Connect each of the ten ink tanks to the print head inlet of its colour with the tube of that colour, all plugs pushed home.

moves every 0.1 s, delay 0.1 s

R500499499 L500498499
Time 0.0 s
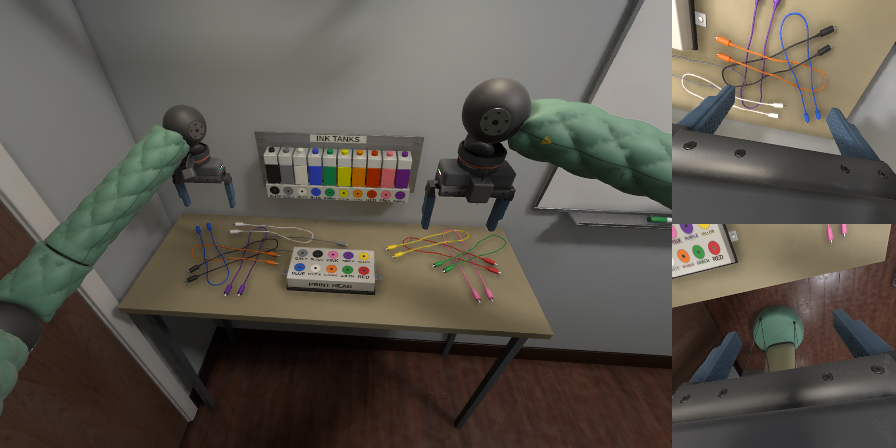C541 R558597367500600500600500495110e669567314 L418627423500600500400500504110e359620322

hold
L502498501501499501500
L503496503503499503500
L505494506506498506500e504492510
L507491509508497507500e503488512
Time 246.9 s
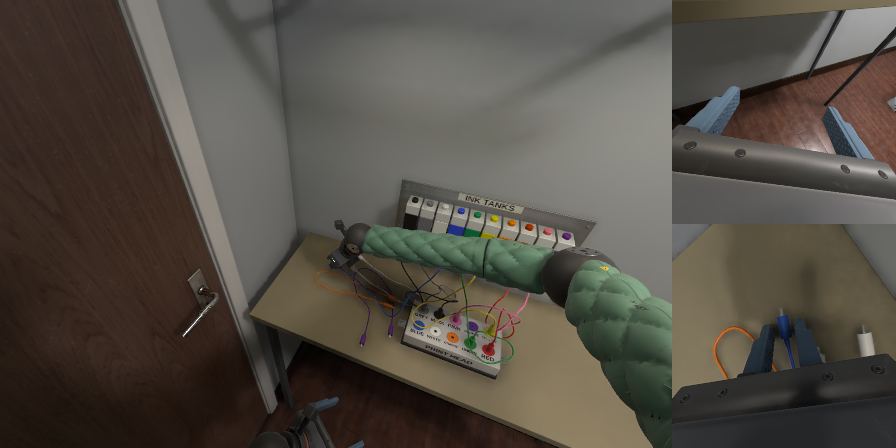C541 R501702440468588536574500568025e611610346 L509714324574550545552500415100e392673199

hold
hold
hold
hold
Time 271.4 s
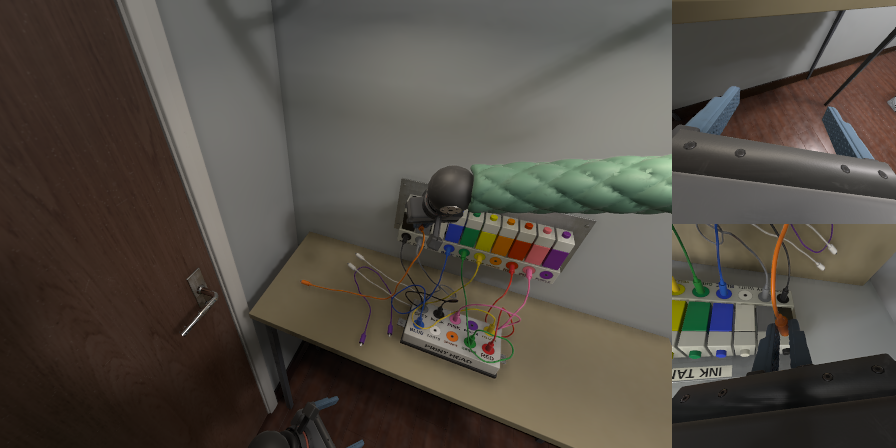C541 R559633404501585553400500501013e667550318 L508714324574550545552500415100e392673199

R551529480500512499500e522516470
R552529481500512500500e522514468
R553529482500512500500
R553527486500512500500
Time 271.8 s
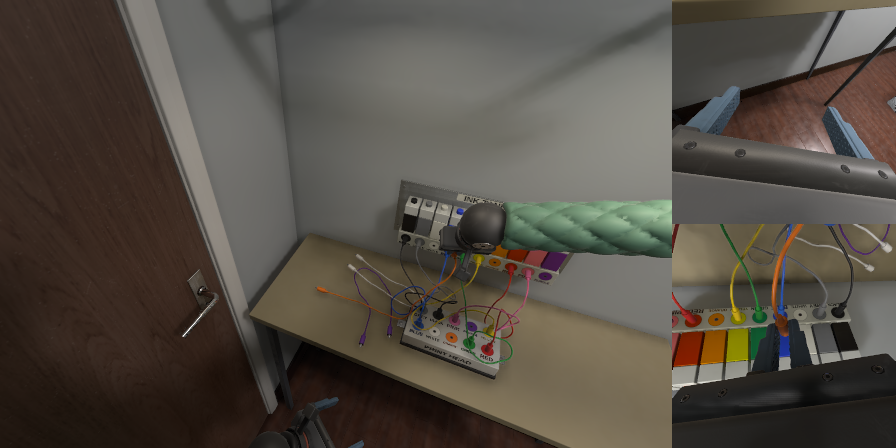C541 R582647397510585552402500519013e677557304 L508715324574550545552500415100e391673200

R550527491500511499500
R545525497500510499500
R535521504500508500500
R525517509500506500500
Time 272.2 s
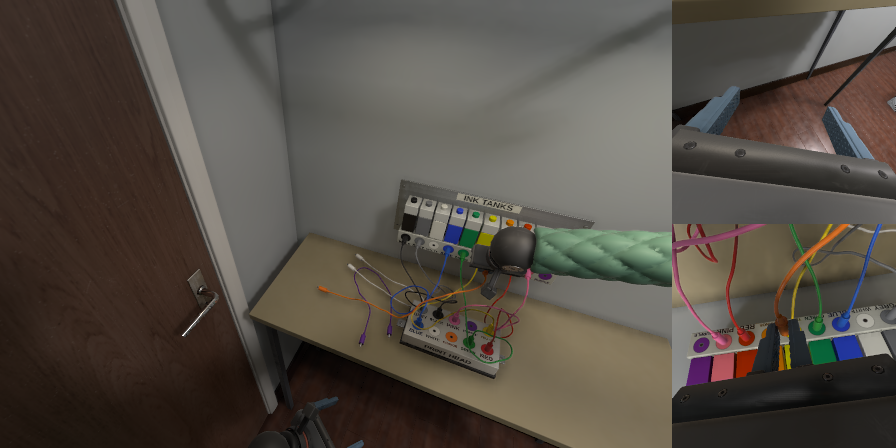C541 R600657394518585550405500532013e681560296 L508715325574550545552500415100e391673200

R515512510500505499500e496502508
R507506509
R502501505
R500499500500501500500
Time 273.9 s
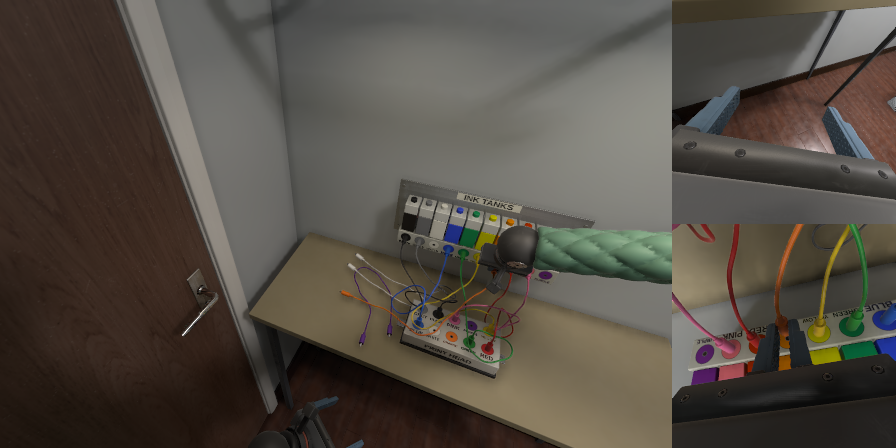C541 R609664402520586548408500539013e680561298 L508714324574550545552500415100e391673200

R501498504
R502497504
R504497507501500499500
R505498510503500498500
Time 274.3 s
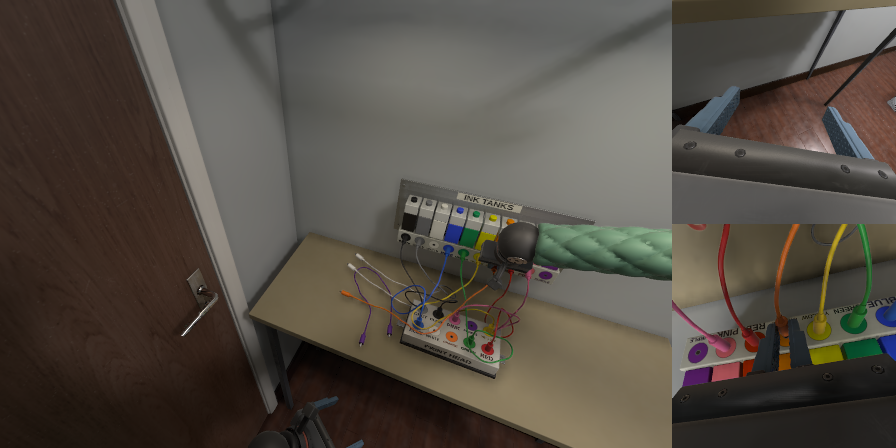C541 R610664404520586547408500538013e680561299 L508714324574550545552500415100e391673200

R505499510
hold
hold
R504499508
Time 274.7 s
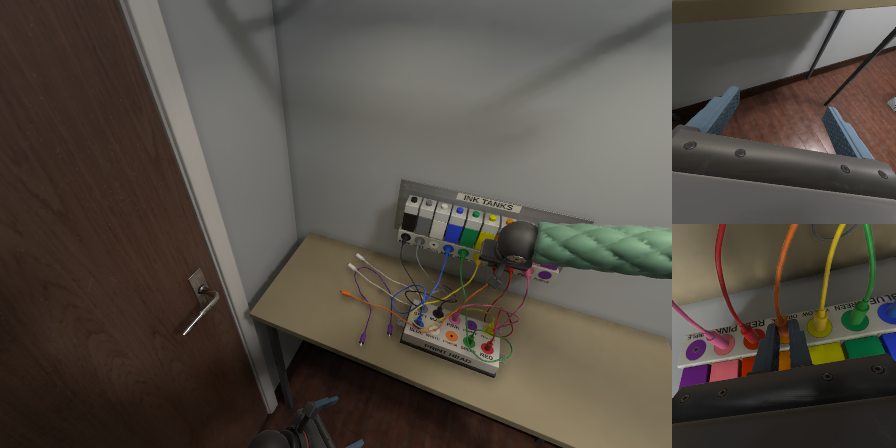C540 R611664406520585548408500538013e680561300 L509714325574550545552500415100e392673201

R505499510503500499500
R506498510
R505498509503501498500
R505498509504501498500
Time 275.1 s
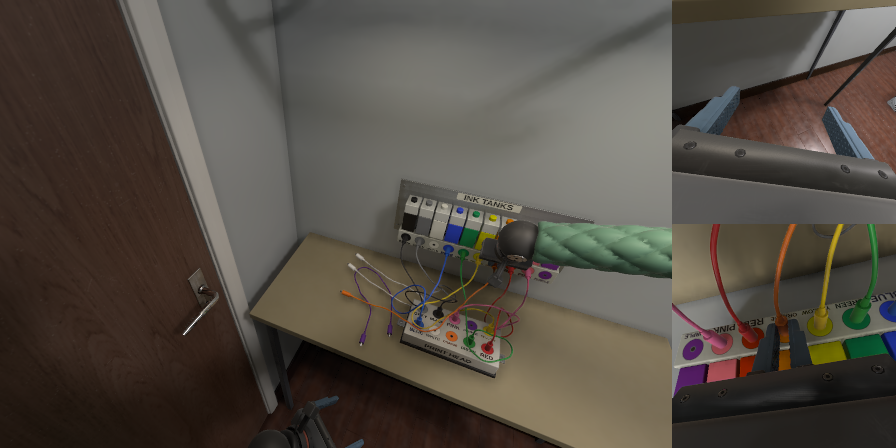C540 R612664407520585548408500539013e680561300 L509714325574550545552500415100e392673201

hold
R505498509
hold
R505498508502500499500
R503498503501500500500
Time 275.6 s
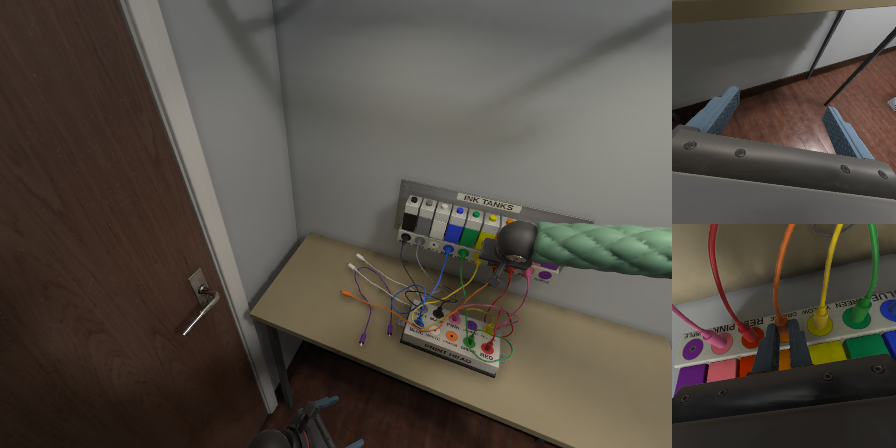C540 R612664407520585548408500539013e680561301 L509714326574550545552500415100e392673201

R501499498500500500500
R500499497499500500500
R500499497499500500513
hold
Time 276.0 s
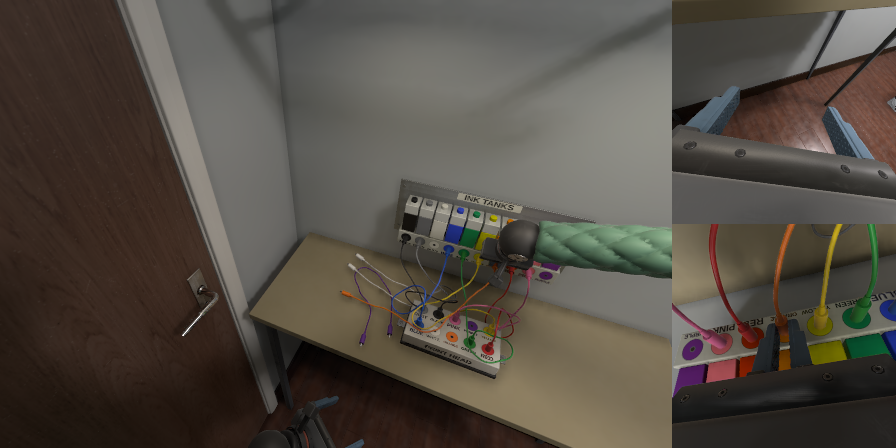C541 R611664405520586547408500539016e680561298 L508714324574550545552500415100e392673200

hold
hold
R498496498
R496492494
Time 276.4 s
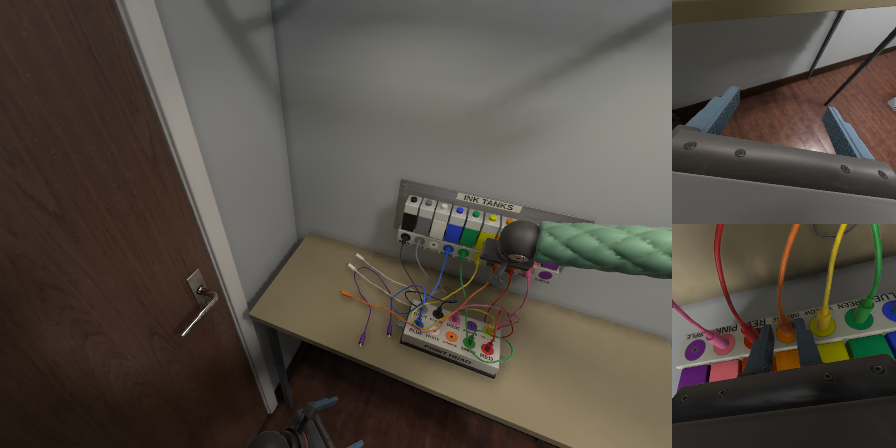C541 R611663405520586547408500539026e680561298 L508714324574550545552500415100e391673200

R494487489
R489483485500501500500
R485483483498503500500e499493503
R476487479494509502500e493493514
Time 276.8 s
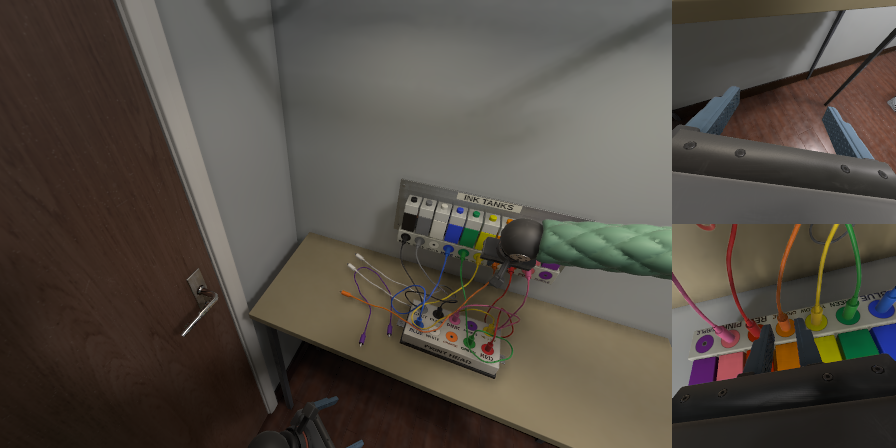C541 R608658400521586546408500540026e681559297 L508714324574550545552500415100e391673200

R466491476490514505500
R459497476487518508500
R455501476486521510500
R453504478487521511500
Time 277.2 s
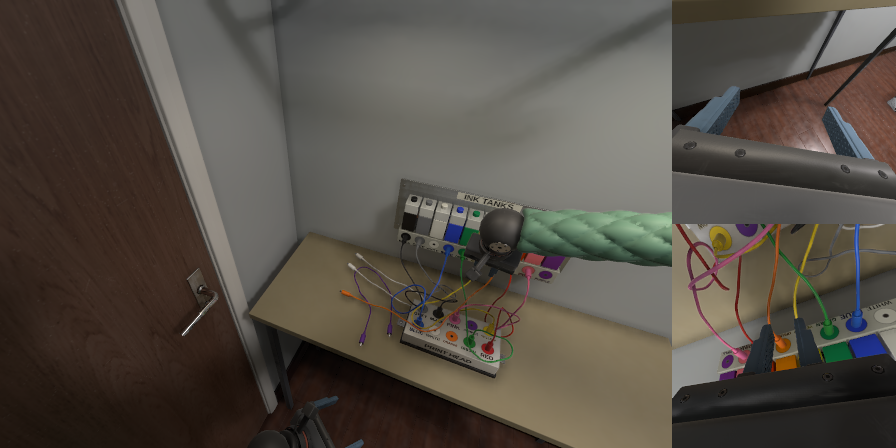C541 R594656391520594529419500558026e677558303 L508714325574550545552500415100e391673200

R452505480488521511500
R451506484488521512500e480511527
R449508486489522514500e479515525
R449510490491522515500e482517520
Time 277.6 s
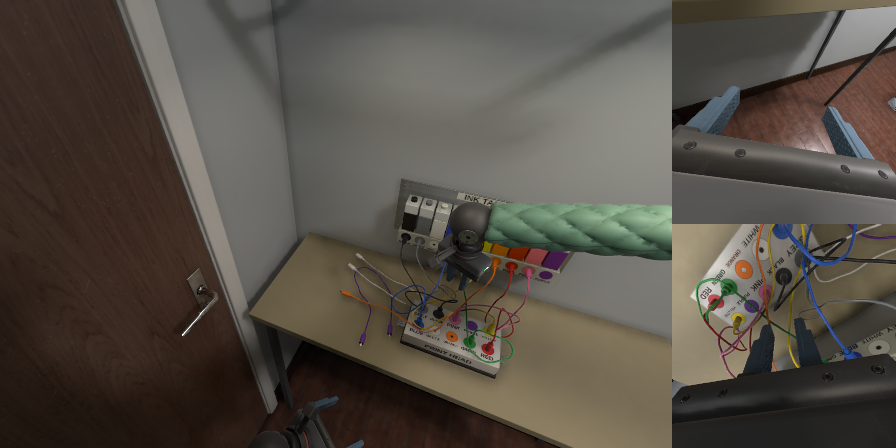C541 R572660383507600505444500583026e668564316 L508714324574550545552500415100e392673199

R448512493492521516500
R449512498493521516500
R450513501494521516500
R450515504496521517500e485527510
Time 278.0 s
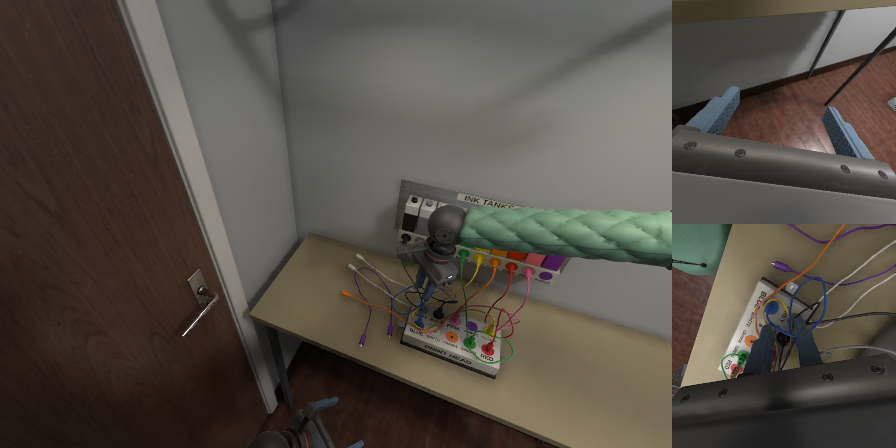C541 R550666382484599495473501596026e662574322 L508715324574550545552500415100e392673199

R453517508498521517500e486527508
R454519512499521517500
R456521516500521517500
R460523520502521517500
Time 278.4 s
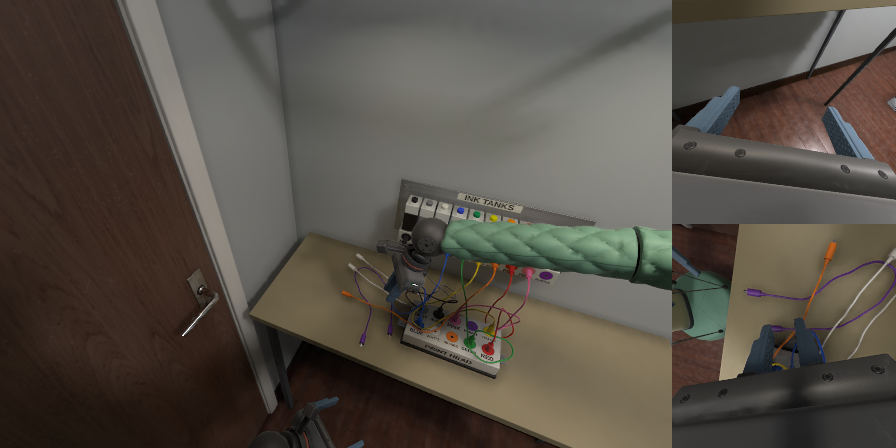C541 R531674387460592501504501600026e656586325 L509714324574550545552500415100e392673199

R464525523504521517500
R471525524505520516500e487534497
R479523525505518514500
R487519523505515511500
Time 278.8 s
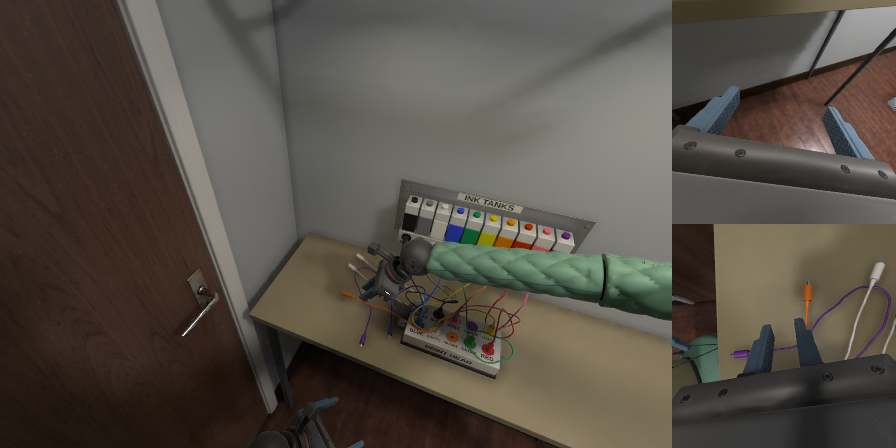C541 R518685397443580519532501595026e651600323 L509715324574550545552500415100e392673199

R492517519505512509500
R497512513505508506500
R500507509504505504500
R500502504502503502500
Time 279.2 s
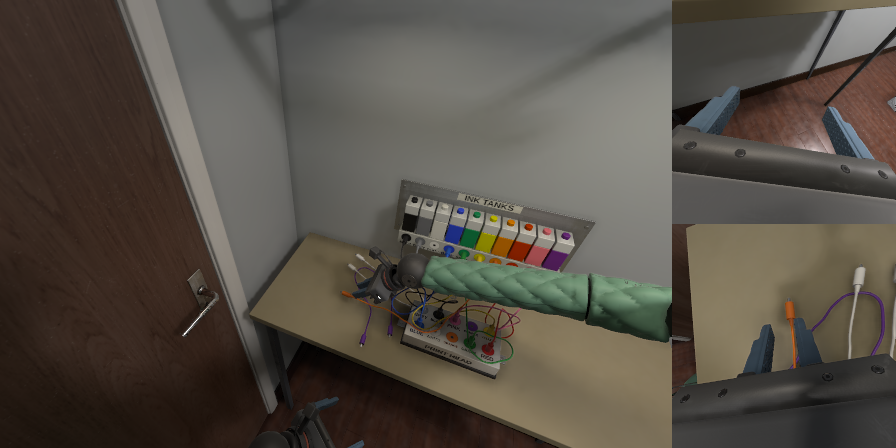C541 R516691403438573530544500590026e649609320 L509715324574550545552500415100e392673199

hold
hold
R500499499
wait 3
R500499498
hold
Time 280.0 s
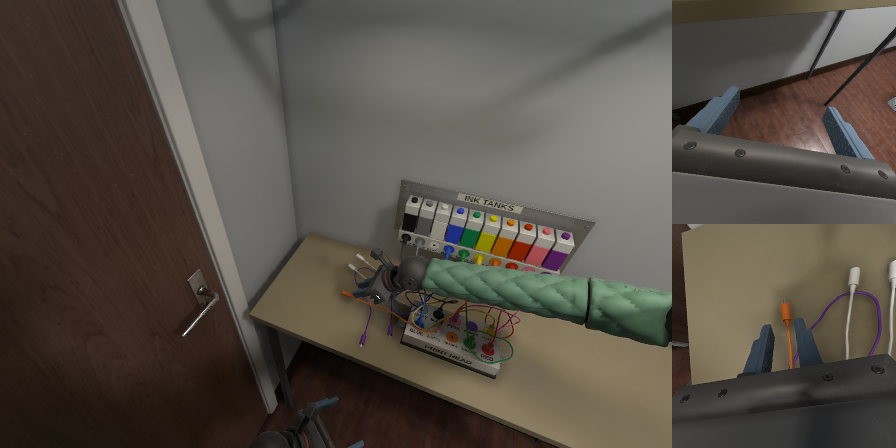C541 R517691404438572531545500589026e649609320 L509715324574550545552500415100e392673199

hold
hold
R493501503
R487505506500501500500
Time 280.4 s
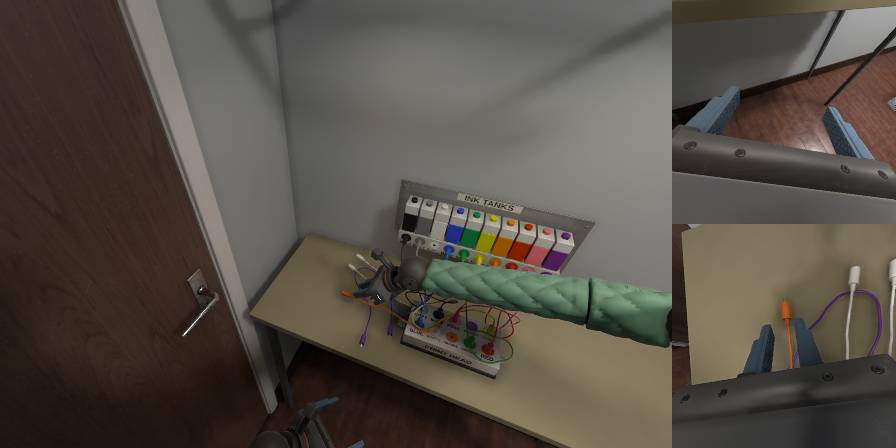C541 R516692405438572532545500589026e648610321 L509715324574550545552500415100e392673199

R483509508500502501500
R484511507501502501500
R488513506501502500500
R491512503
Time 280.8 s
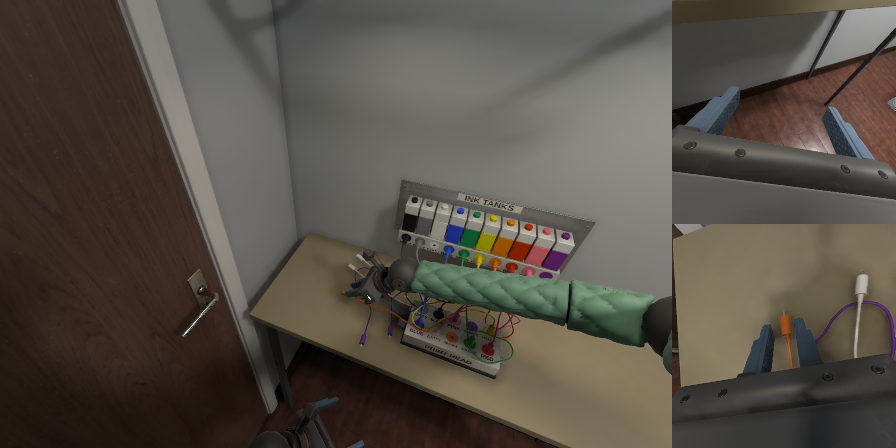C541 R510697408438571533547500588026e642615323 L509715324574550545552500415100e392673199

R495511501500501500500
R497508500
R498505500
R499502500
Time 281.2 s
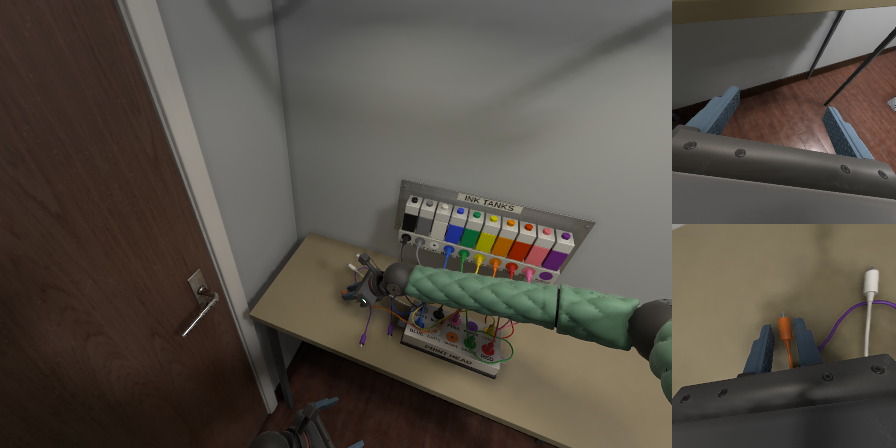C541 R509701409439571534548500588026e640618323 L509715324574550545552500415100e392673199

hold
hold
R499498499500500500474
hold
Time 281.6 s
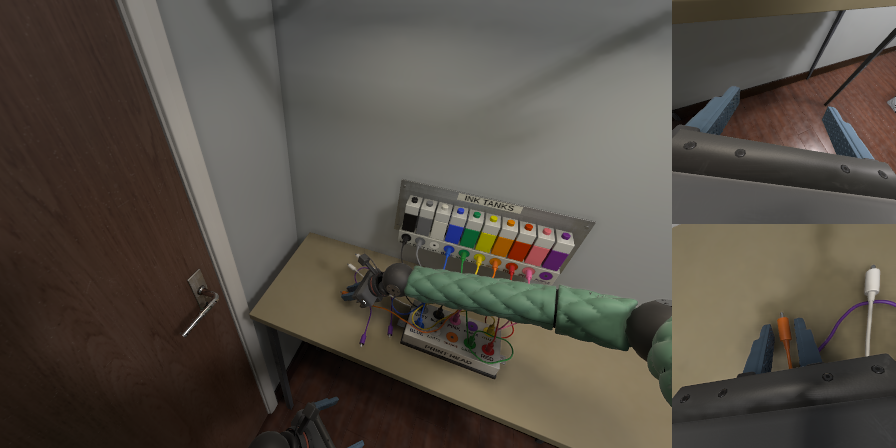C541 R509701409439571534548500588022e640618323 L509715324574550545552500415100e392673199

hold
hold
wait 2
R499487499e501492505
R499474499500499500500
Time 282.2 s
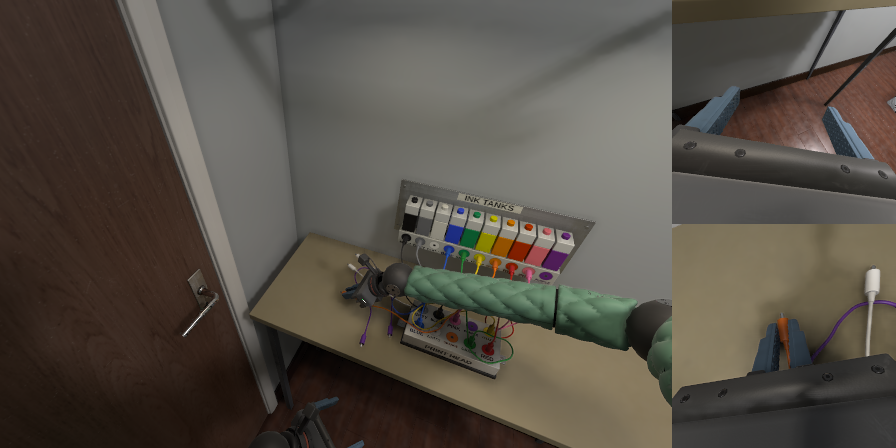C541 R509700409439571534548500588012e640617323 L509715324574550545552500415100e392673199

R498461499500495499500
R496454498499492498500
R494445500499490497500
R494442500499489497500
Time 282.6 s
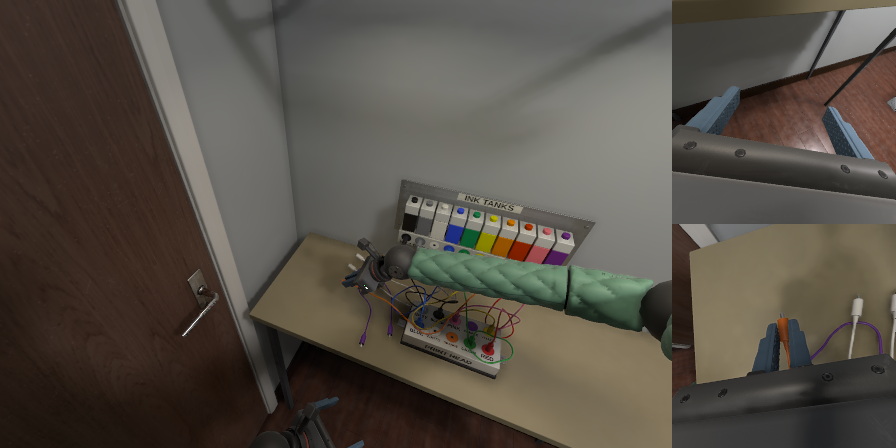C541 R508681409437573527540499592012e643605328 L509715324574550545552500415100e392673199

R494442500498488497500e500464518
R495442501498488496500e498464518
R496442501499488495500e495468517
R497443501499488495500e494471515
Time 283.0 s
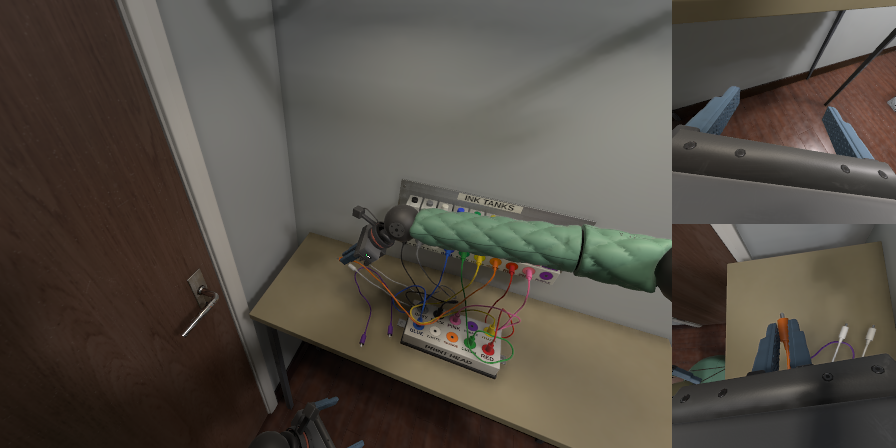C541 R506658409438577515523499597012e644590334 L509714324574550545552500415100e392673199

R499441502499488494500e493471515
R502442503499488494500e493470514
R505442503499488493500e493470513
R508442503499488493500e493469512
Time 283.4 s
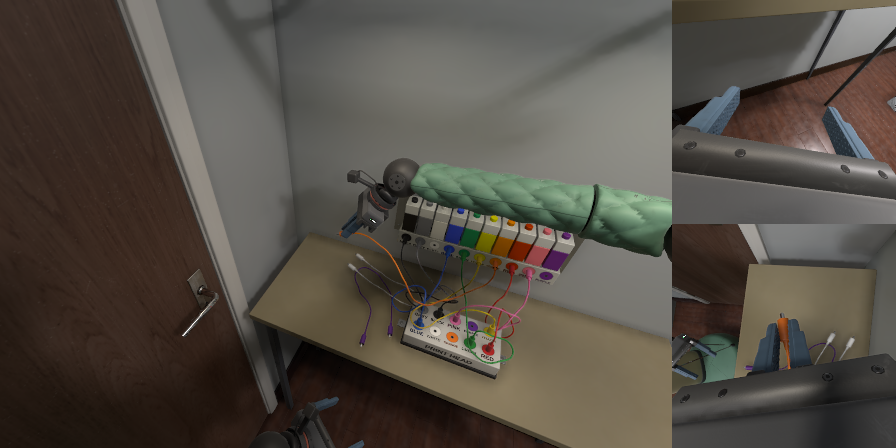C541 R507633411444582504506499600012e643576339 L509714324574550545552500415100e392673199

R513444502499488492500e493468511
R517446502500489492500e497468507
R524447502501489492500e501468503
R531450501501488491500
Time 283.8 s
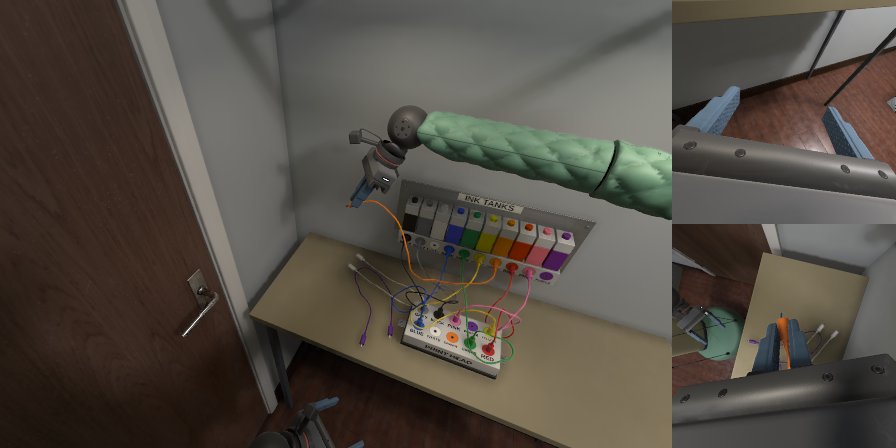C541 R515611412453588495489500599012e643562341 L509714324574550545552500415100e392673199

R540458499501488490500
R547467496502488490500e513477491
R553480493503489490500e519483485
R557491489503488489500e522488481
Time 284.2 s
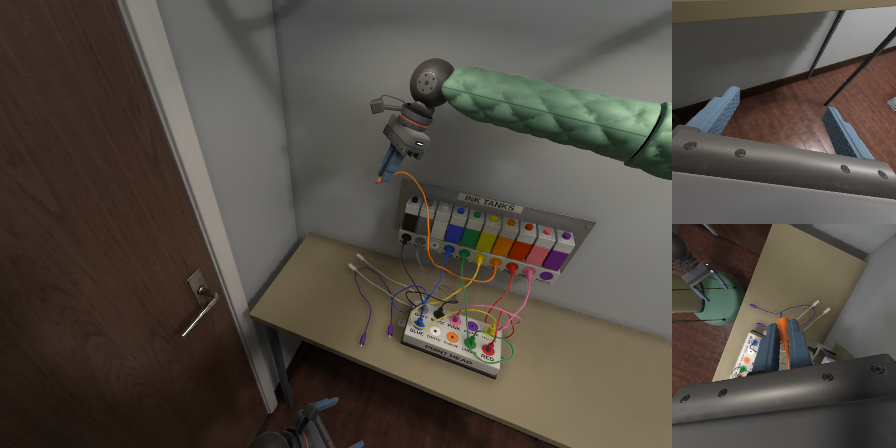C541 R531597412465593491474499596012e647553338 L509714324574550545552500415100e392673199

R558505486503488489500e523493479
R555515483504488488500
R549521481505489488500
R545530479505489488500
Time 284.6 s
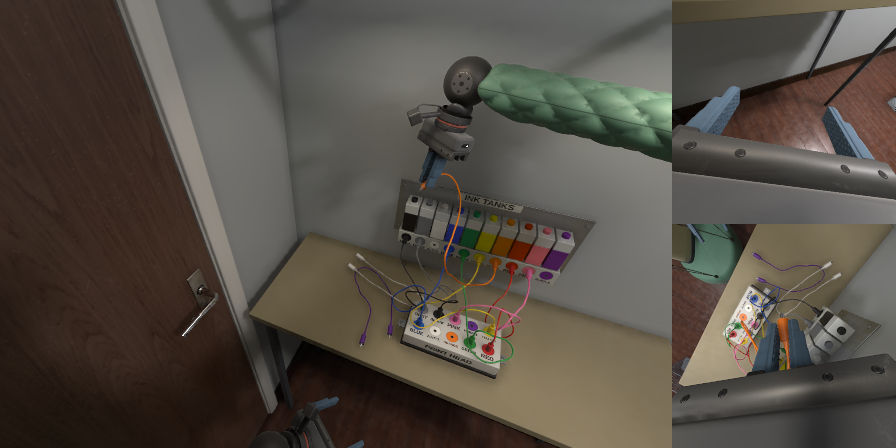C541 R558602405485599493456500590012e660550326 L508714324574550545552500415100e392673199

R539534478506489489500e520507478
R534537477507488488500e518506479
R530541475508488488500e516509479
R526544474509488488500e515513480
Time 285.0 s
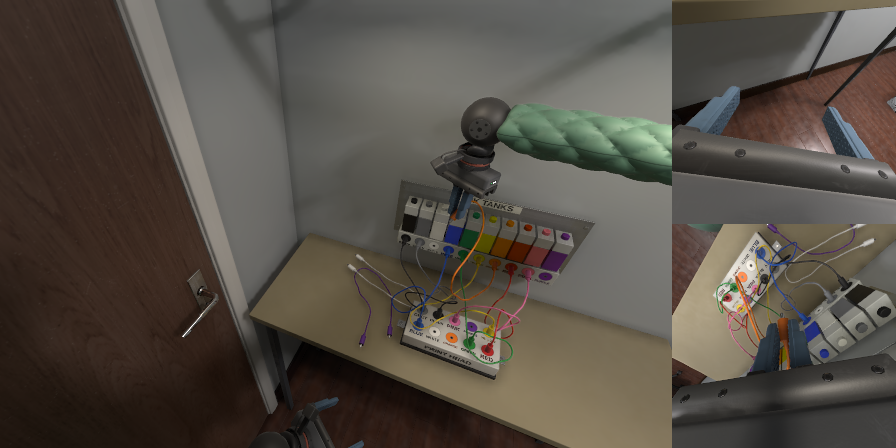C541 R573619395502600502441500581012e669553315 L508715324574550545552500415100e391673199

R520543475509489488500e512513484 Le502503503
R517546474510488488500e510515485
R512547475511488488500e508515488
R508545475512489489500
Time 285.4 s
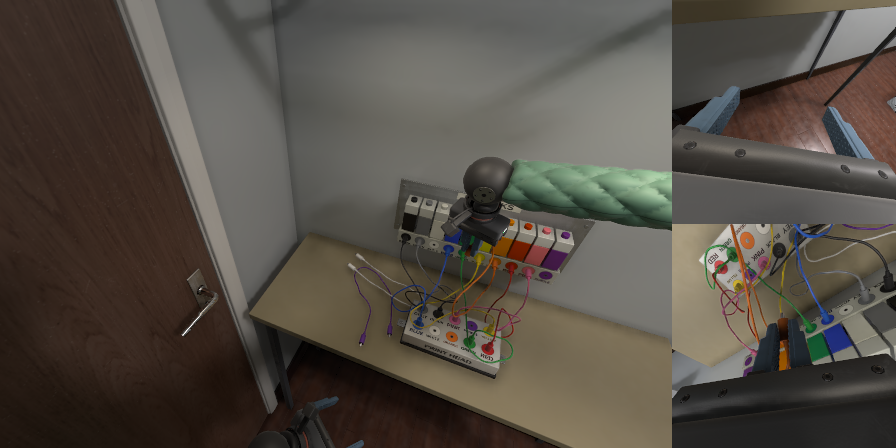C541 R581639385517597518428500569012e674558308 L508714324574550545552500415100e391673200

R503546475512489489500
R500547474513488489500
R496545476514489490500
R494545476515489490500
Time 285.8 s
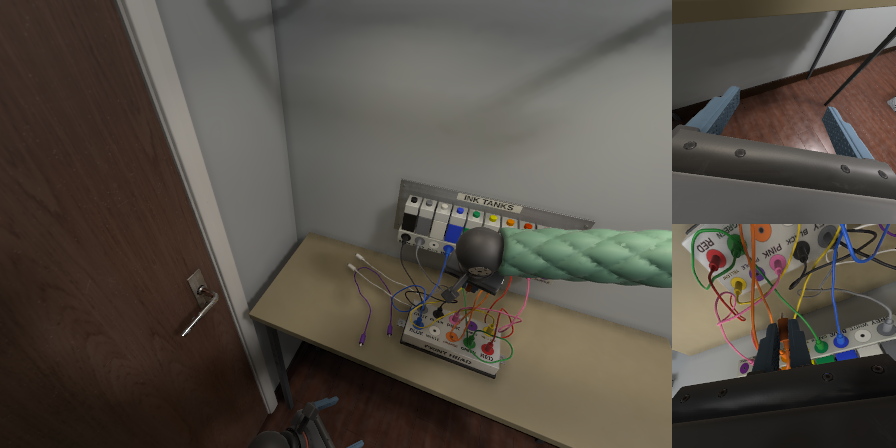C541 R582659375527588539417500556012e675568306 L508714324574550545552500415100e391673200

R492542478515489491500e492528504
R490536482514490492500e492525506
R491529486511492494500e491523506
R493524489509494496500e492520504
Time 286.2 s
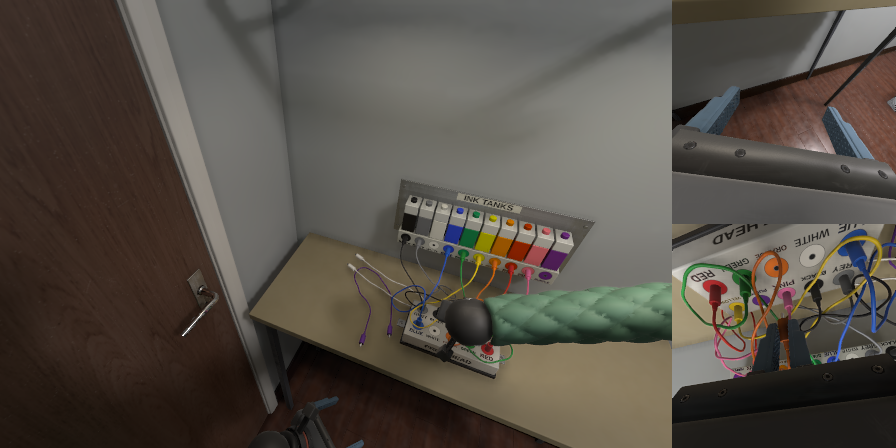C541 R579675368530575559410501544012e672579308 L508714325574550545552500415100e392673200

R494516492507496497500
R496510494505497498500
R498504497
hold
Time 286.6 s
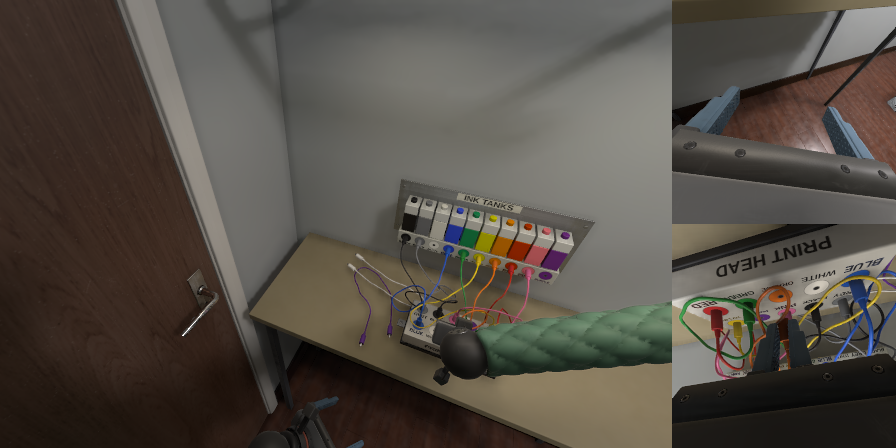C541 R577681365529569566408500540012e670584308 L508715324574550545552500415100e392673200

hold
hold
R499499500500506499500
R499499500500512499500
R497498501500519500500
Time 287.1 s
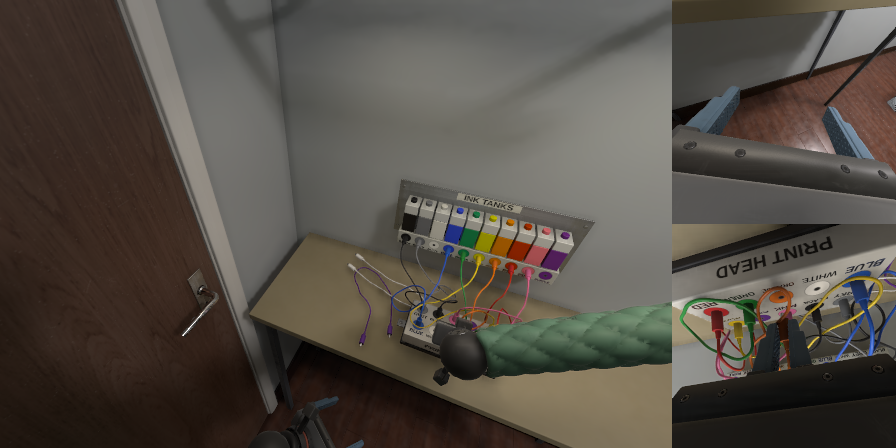C541 R577681366533569564411501545012e668586311 L508714325574550545552500415100e391673200

R497498501500523500500
R498498501501524500500
R498499501501523500500
R498498501500520500500e483513514
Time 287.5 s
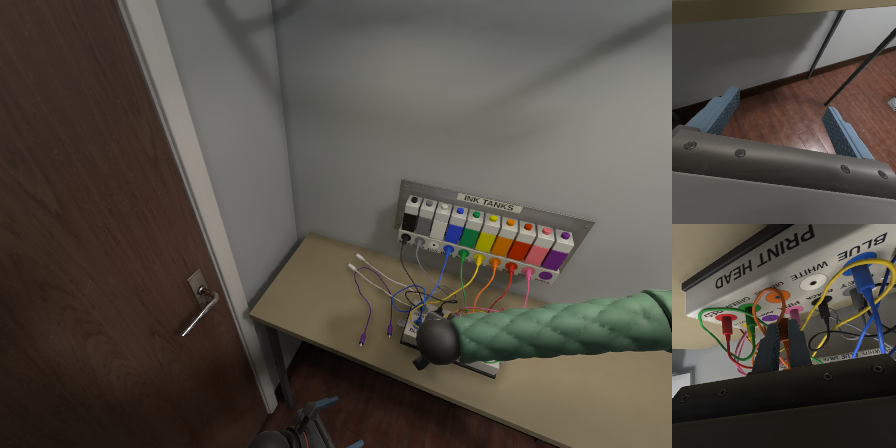C541 R577681366551569551430500571012e661594316 L508715324574550545552500415100e392673200

R498498500500515499500
R499498500500511499500
R499499499500508500500
hold
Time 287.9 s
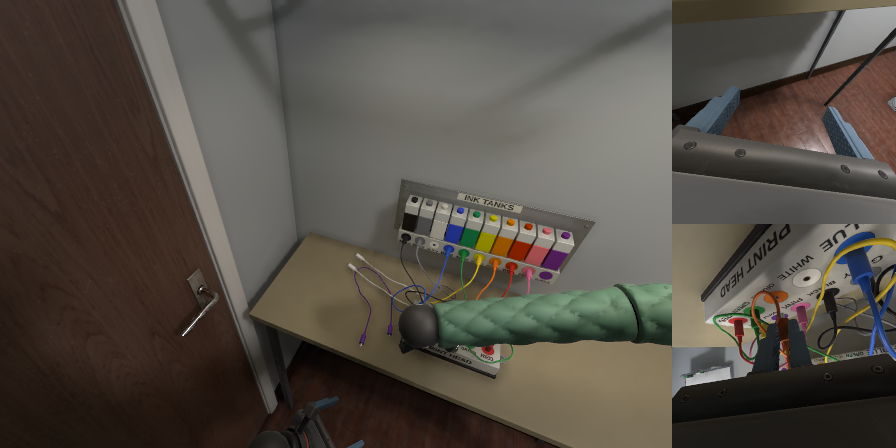C541 R577681367560569540445500583012e657596319 L509714324574550545552500415100e392673199

hold
hold
R498504499499500501500
R496509500498500502500
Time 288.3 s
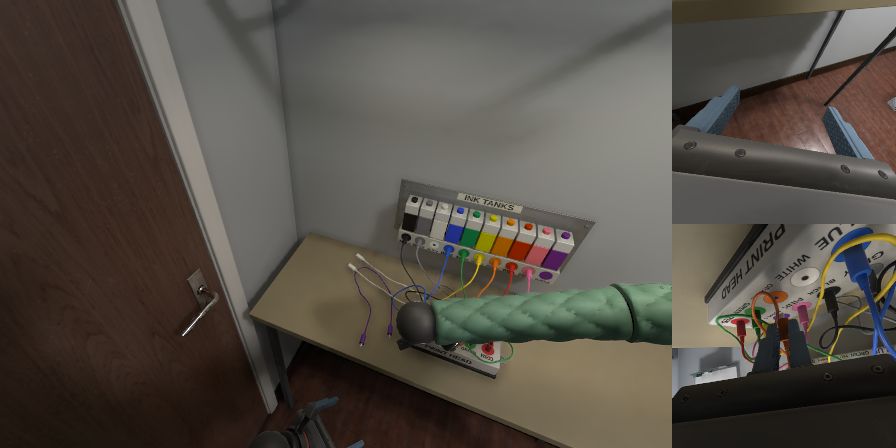C541 R577681367561569538448500585012e657597319 L509714324574550545552500415100e392673200

R497510500
R498507499
R500503498
R501500495
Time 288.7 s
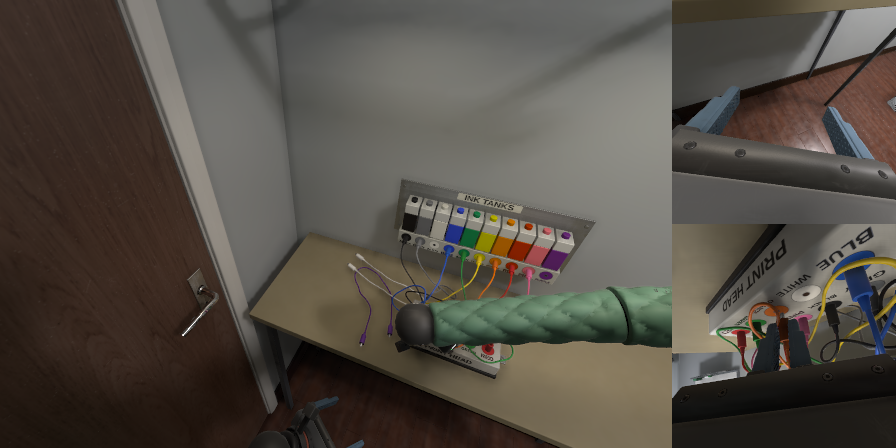C541 R576685367560571536448501585012e656599319 L509714324574550545552500415100e392673199

R504498489
R506498484
R505498486
R502499493
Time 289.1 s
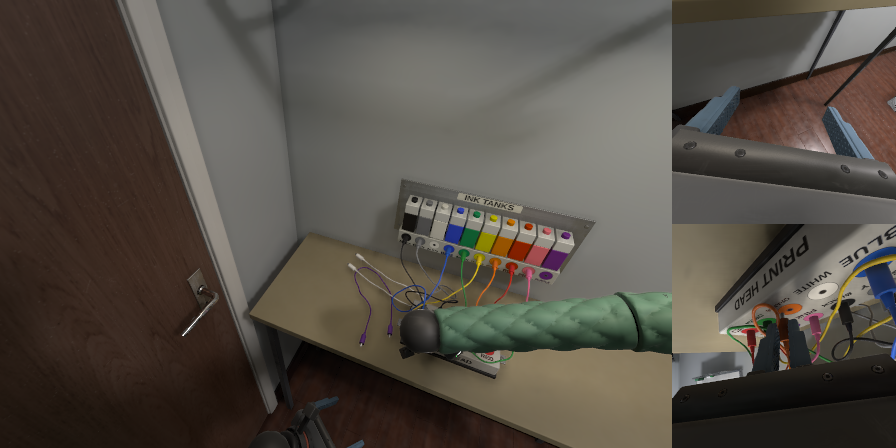C541 R578685362560571537447500585012e659599316 L509714324574550545552500415100e392673200

R497499505
R492499513
R493498511
hold
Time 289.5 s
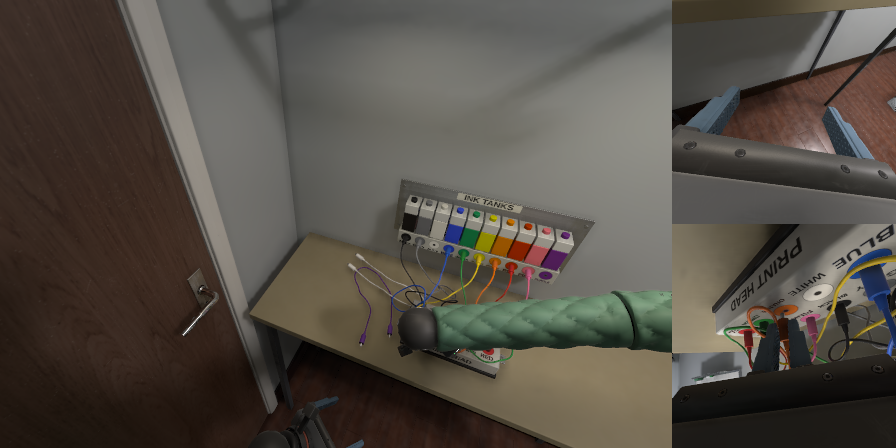C541 R577685366560571536448501585012e657599318 L509714324574550545552500415100e392673200

hold
hold
R499499499
hold
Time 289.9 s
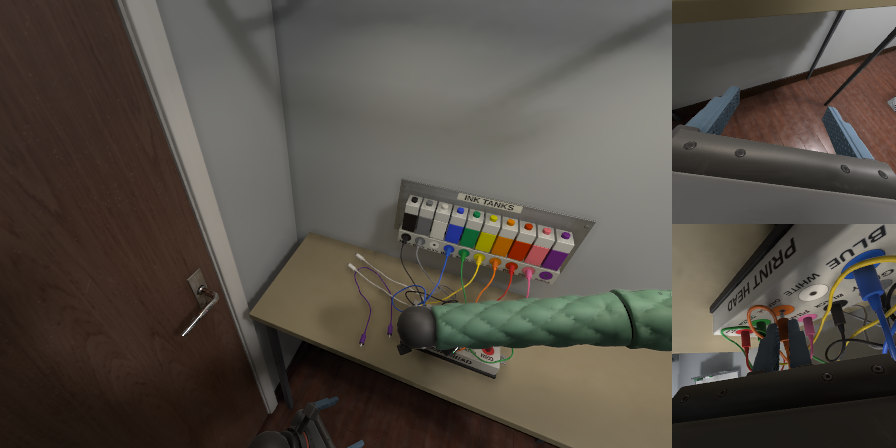C541 R577685366560571536448501585012e657599318 L509714324574550545552500415100e392673200

R498498500500500501500
hold
R499500499
R499504499499500500500
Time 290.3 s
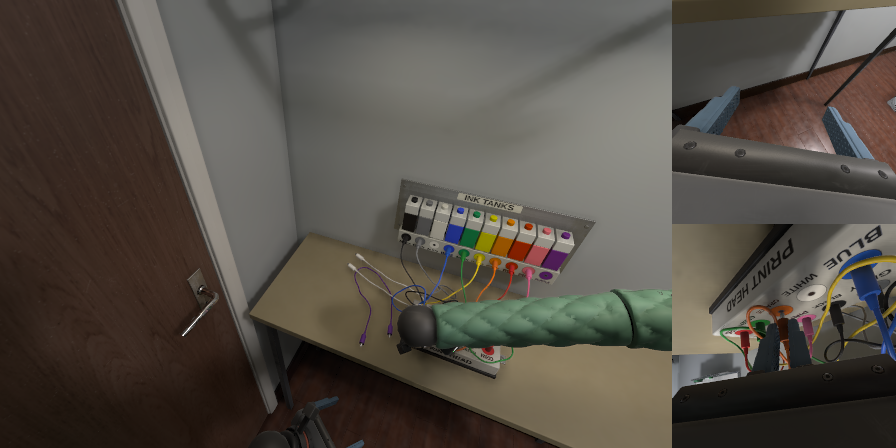C541 R577685366559572536448500585012e657599318 L509714324574550545552500415100e392673200

R500508499499500501500e497501502
R500509499499500502500
R499508499
hold
